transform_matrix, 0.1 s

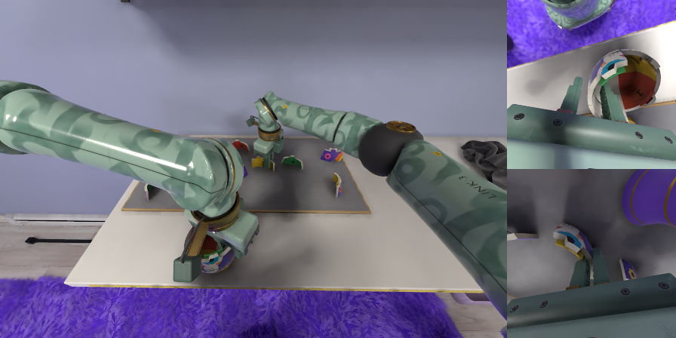R 654 -114 32, 5 -5 -100, 76 -65 6, 7. L 342 18 103, -2 -7 -100, 58 81 -7, 30. Base. Camera 192 -9 459, 71 -8 -70, -11 -99 0
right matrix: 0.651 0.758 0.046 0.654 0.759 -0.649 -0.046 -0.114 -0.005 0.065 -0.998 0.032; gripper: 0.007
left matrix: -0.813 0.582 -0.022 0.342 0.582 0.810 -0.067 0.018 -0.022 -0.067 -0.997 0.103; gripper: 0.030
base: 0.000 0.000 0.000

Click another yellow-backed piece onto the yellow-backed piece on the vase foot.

right matrix: 0.650 0.758 0.046 0.655 0.760 -0.649 -0.047 -0.114 -0.006 0.065 -0.998 0.032; gripper: 0.000
left matrix: -0.812 0.583 -0.022 0.343 0.583 0.810 -0.067 0.020 -0.021 -0.067 -0.998 0.129
base: 0.000 0.000 -0.001
